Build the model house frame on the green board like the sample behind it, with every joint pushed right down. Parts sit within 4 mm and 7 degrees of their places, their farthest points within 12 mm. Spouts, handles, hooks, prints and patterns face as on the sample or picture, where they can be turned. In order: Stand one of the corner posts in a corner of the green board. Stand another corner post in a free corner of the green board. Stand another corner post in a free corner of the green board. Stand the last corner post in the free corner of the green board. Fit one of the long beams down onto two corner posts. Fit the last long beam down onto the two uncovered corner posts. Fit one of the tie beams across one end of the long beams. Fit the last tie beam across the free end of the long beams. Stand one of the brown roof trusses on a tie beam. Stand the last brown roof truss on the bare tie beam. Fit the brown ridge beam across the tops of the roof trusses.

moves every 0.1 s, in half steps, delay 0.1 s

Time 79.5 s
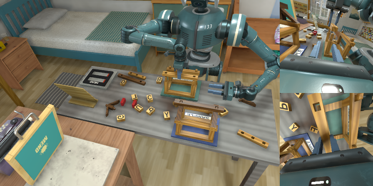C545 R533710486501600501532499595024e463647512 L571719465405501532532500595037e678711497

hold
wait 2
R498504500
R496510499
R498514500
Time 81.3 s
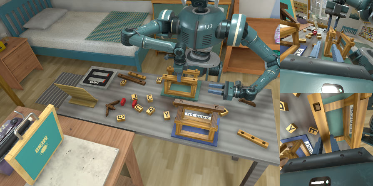C545 R533717486501600501532499595024e462651511 L571719465405501532532500595037e678711497

R498536502
R498536502
R496536503501500496500
R496536503502500498500
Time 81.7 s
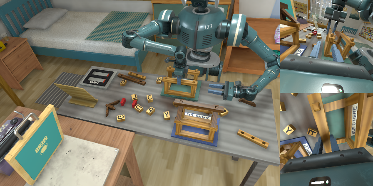C545 R533722486502600500532499595024e462654510 L571719465405501532532500595037e678711497

R496538503
hold
hold
hold
R496520501
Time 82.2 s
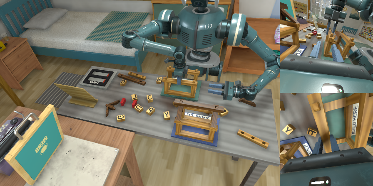C545 R533722486502600500532499595024e462654510 L571719465405501532532500595037e678712498

R498506500502500500514
R498502500
hold
hold
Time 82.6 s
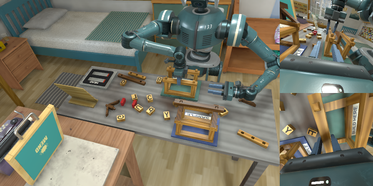C545 R533722485502600501532499595038e462654510 L571719465405501532532500595037e678712497

hold
hold
R498484500
R496468501
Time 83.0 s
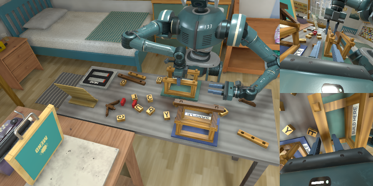C545 R533721486501600501532498595038e462653511 L571719465405501532532500595037e678711497

R487450510498502498500
R473442523499502496500e468466542
R450450540497504494500
R433468554497506494500
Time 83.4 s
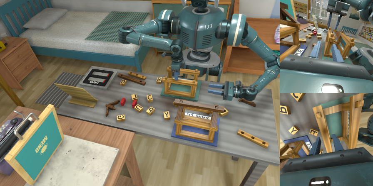C545 R526710490504600499534499594038e455648520 L571719464405501532532500595037e678711497

R420490554497508492500
R414508545497508492500
R409520533497508492500
R404526524499506492500
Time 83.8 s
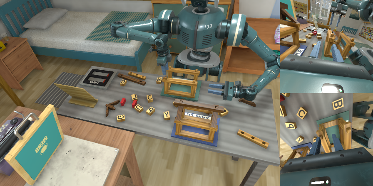C545 R508710500511599496539500592038e441654546 L571719465405501532532500595037e678711498

R404528526499506494500
R407530534497508494500
R413530547497508494500
R418530556497506494500
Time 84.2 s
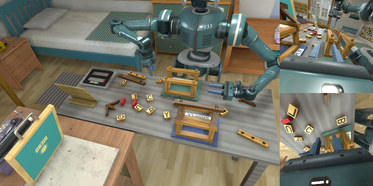C545 R488716508516598493544499590038e438662575 L571719465405501532532500595037e678711498

R425530565497506494500
R432532572497506496500
R443532579497506496500e553518620
R453534585497506494500e562518611
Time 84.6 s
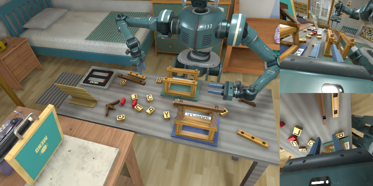C545 R473723523520597489548500588038e447666603 L571719465405501532532500595037e678711497

R459536583497506492500e569518606
R461538582497506494500
R457538565497506494500
R458538547497506496500
